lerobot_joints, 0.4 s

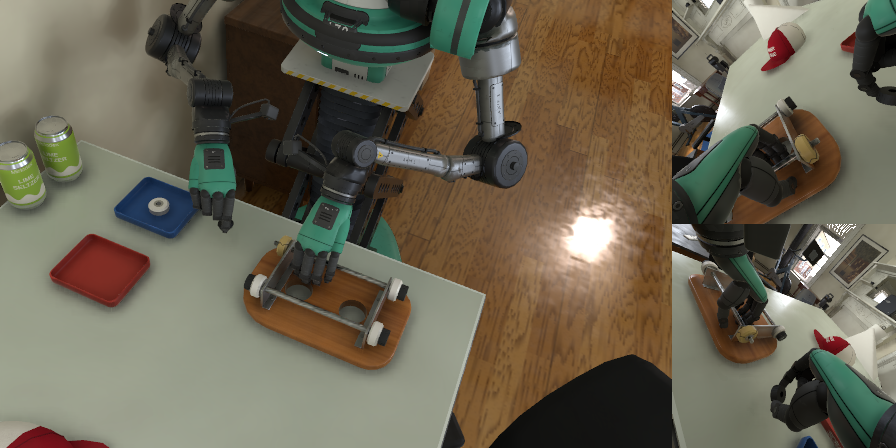R joints 15 36 -33 128 22 -64 17, 436 -67 57, 16 9 -98, 83 53 18, 11, tips 16 29 124, 15 63 125, 7 45 62, -11 43 56, -22 42 51. L joints 16 27 -35 125 3 -85 43, 440 102 32, 0 -1 -100, -100 0 0, 22, tips 15 -29 124, 21 -66 125, 4 -66 125, -12 -66 122, -28 -68 109. Torso joints 221. Camera 1058 320 837, -66 -19 -73, -38 92 10
{"right_j1.pos": 15.1, "right_j2.pos": 35.6, "right_j3.pos": -32.9, "right_j4.pos": 128.4, "right_j5.pos": 21.8, "right_j6.pos": -63.9, "right_j7.pos": 16.8, "right_grip.pos": 11, "right_thumb_x.pos": 15.9, "right_thumb_y.pos": 28.5, "right_thumb_z.pos": 123.9, "right_index_x.pos": 15.4, "right_index_y.pos": 63.2, "right_index_z.pos": 125.1, "right_middle_x.pos": 6.9, "right_middle_y.pos": 45.4, "right_middle_z.pos": 62.4, "right_ring_x.pos": -10.5, "right_ring_y.pos": 43.2, "right_ring_z.pos": 55.6, "right_little_x.pos": -22.2, "right_little_y.pos": 41.9, "right_little_z.pos": 50.7, "left_j1.pos": 16.1, "left_j2.pos": 27.0, "left_j3.pos": -34.6, "left_j4.pos": 124.8, "left_j5.pos": 3.0, "left_j6.pos": -85.1, "left_j7.pos": 43.1, "left_grip.pos": 23, "left_thumb_x.pos": 15.2, "left_thumb_y.pos": -28.6, "left_thumb_z.pos": 124.2, "left_index_x.pos": 20.9, "left_index_y.pos": -65.8, "left_index_z.pos": 125.4, "left_middle_x.pos": 4.2, "left_middle_y.pos": -65.6, "left_middle_z.pos": 125.3, "left_ring_x.pos": -12.5, "left_ring_y.pos": -66.4, "left_ring_z.pos": 121.7, "left_little_x.pos": -27.7, "left_little_y.pos": -68.1, "left_little_z.pos": 109.2, "t1.pos": 221.3}

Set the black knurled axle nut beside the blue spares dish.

{"right_j1.pos": 20.5, "right_j2.pos": 36.0, "right_j3.pos": -45.0, "right_j4.pos": 127.7, "right_j5.pos": 4.7, "right_j6.pos": -71.4, "right_j7.pos": 7.2, "right_grip.pos": 0, "right_thumb_x.pos": 17.3, "right_thumb_y.pos": 45.6, "right_thumb_z.pos": 118.9, "right_index_x.pos": 17.7, "right_index_y.pos": 47.2, "right_index_z.pos": 120.1, "right_middle_x.pos": 6.9, "right_middle_y.pos": 45.5, "right_middle_z.pos": 62.6, "right_ring_x.pos": -10.3, "right_ring_y.pos": 42.7, "right_ring_z.pos": 55.7, "right_little_x.pos": -21.5, "right_little_y.pos": 41.0, "right_little_z.pos": 50.6, "left_j1.pos": 15.1, "left_j2.pos": 27.3, "left_j3.pos": -35.3, "left_j4.pos": 123.4, "left_j5.pos": 2.1, "left_j6.pos": -83.5, "left_j7.pos": 43.5, "left_grip.pos": 36, "left_thumb_x.pos": 15.4, "left_thumb_y.pos": -18.5, "left_thumb_z.pos": 126.1, "left_index_x.pos": 20.9, "left_index_y.pos": -66.2, "left_index_z.pos": 125.7, "left_middle_x.pos": 3.6, "left_middle_y.pos": -68.5, "left_middle_z.pos": 126.4, "left_ring_x.pos": -12.5, "left_ring_y.pos": -66.3, "left_ring_z.pos": 121.7, "left_little_x.pos": -27.6, "left_little_y.pos": -67.9, "left_little_z.pos": 109.2, "t1.pos": 220.4}
